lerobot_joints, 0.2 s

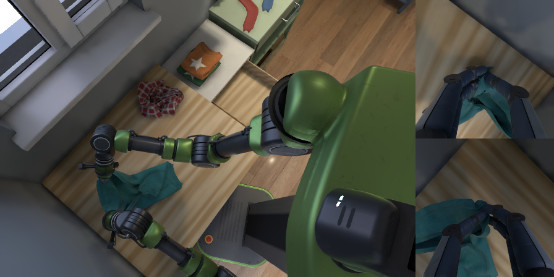R joints -6 22 83 43 -95 73, 644 -73 893, 35 13 -93, 39 -92 2, 0, tips 0 -5 145, 12 4 147, -12 4 147. L joints -25 -1 112 -27 -67 -158, 527 101 894, 19 15 -97, 98 -1 19, 0, tips 0 6 145, 12 -4 146, -12 -5 147. Torso joints 646. Base. Camera 235 4 1918, 3 -28 -96, -98 -20 3
{"right_j1.pos": -6.0, "right_j2.pos": 21.6, "right_j3.pos": 83.1, "right_j4.pos": 43.5, "right_j5.pos": -95.4, "right_j6.pos": 72.8, "right_grip.pos": 0, "right_thumb_x.pos": 0.0, "right_thumb_y.pos": -5.4, "right_thumb_z.pos": 145.3, "right_index_x.pos": 11.5, "right_index_y.pos": 4.4, "right_index_z.pos": 146.9, "right_middle_x.pos": -11.5, "right_middle_y.pos": 4.5, "right_middle_z.pos": 147.3, "left_j1.pos": -24.5, "left_j2.pos": -0.8, "left_j3.pos": 111.6, "left_j4.pos": -27.0, "left_j5.pos": -66.5, "left_j6.pos": -157.9, "left_grip.pos": 0, "left_thumb_x.pos": 0.0, "left_thumb_y.pos": 6.5, "left_thumb_z.pos": 144.6, "left_index_x.pos": 11.5, "left_index_y.pos": -4.3, "left_index_z.pos": 146.3, "left_middle_x.pos": -11.5, "left_middle_y.pos": -5.0, "left_middle_z.pos": 146.5, "t1.pos": 645.5, "forward.pos": 0.0, "left.pos": 0.0, "turn_left.pos": 0.0}

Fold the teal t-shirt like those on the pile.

{"right_j1.pos": -6.0, "right_j2.pos": 22.0, "right_j3.pos": 82.2, "right_j4.pos": 43.5, "right_j5.pos": -95.2, "right_j6.pos": 72.5, "right_grip.pos": 0, "right_thumb_x.pos": 0.0, "right_thumb_y.pos": 20.9, "right_thumb_z.pos": 129.1, "right_index_x.pos": 11.5, "right_index_y.pos": -16.8, "right_index_z.pos": 135.5, "right_middle_x.pos": -11.5, "right_middle_y.pos": -17.2, "right_middle_z.pos": 135.3, "left_j1.pos": -24.3, "left_j2.pos": -0.4, "left_j3.pos": 111.1, "left_j4.pos": -26.9, "left_j5.pos": -66.4, "left_j6.pos": -158.0, "left_grip.pos": 0, "left_thumb_x.pos": 0.0, "left_thumb_y.pos": -18.8, "left_thumb_z.pos": 129.3, "left_index_x.pos": 11.5, "left_index_y.pos": 15.5, "left_index_z.pos": 135.7, "left_middle_x.pos": -11.5, "left_middle_y.pos": 15.5, "left_middle_z.pos": 135.1, "t1.pos": 645.6, "forward.pos": 6.5, "left.pos": 0.0, "turn_left.pos": 0.0}
